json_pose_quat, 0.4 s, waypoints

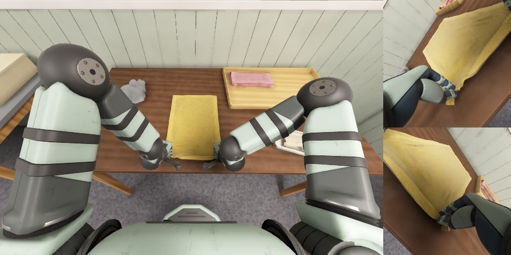R 386 -112 27, -2 0 -100, 100 5 -2, 0, tips 13 32 106, 18 46 106, 1 44 106, -10 39 102. L 391 101 26, -1 0 -100, -99 13 1, 0, tips 13 -30 105, 18 -42 106, 6 -43 105, -11 -38 103. Base. Head 0 55. Camera 127 -1 624, 57 0 -82, 0 -100 0
{"right": {"position": [0.386, -0.112, 0.027], "rotation": [0.008, -0.689, -0.725, 0.006], "gripper": 0.000, "thumb": [0.013, 0.032, 0.106], "index": [0.018, 0.046, 0.106], "middle": [0.001, 0.044, 0.106], "ring": [-0.010, 0.039, 0.102]}, "left": {"position": [0.391, 0.101, 0.026], "rotation": [0.007, 0.661, -0.751, -0.003], "gripper": 0.000, "thumb": [0.013, -0.030, 0.105], "index": [0.018, -0.042, 0.106], "middle": [0.006, -0.043, 0.105], "ring": [-0.011, -0.038, 0.103]}, "base": [0.000, 0.000, 0.000], "head": [0.001, 0.961]}

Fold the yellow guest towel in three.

{"right": {"position": [0.401, -0.112, 0.054], "rotation": [0.001, -0.679, -0.734, 0.001], "thumb": [0.018, 0.069, 0.084], "index": [0.016, 0.022, 0.095], "middle": [0.004, 0.033, 0.100]}, "left": {"position": [0.406, 0.101, 0.053], "rotation": [0.009, 0.654, -0.756, -0.001], "thumb": [0.018, -0.065, 0.086], "index": [0.016, -0.022, 0.095], "middle": [0.004, -0.034, 0.100], "ring": [-0.011, -0.039, 0.102]}, "base": [0.000, 0.001, 0.001], "head": [-0.011, 0.962]}
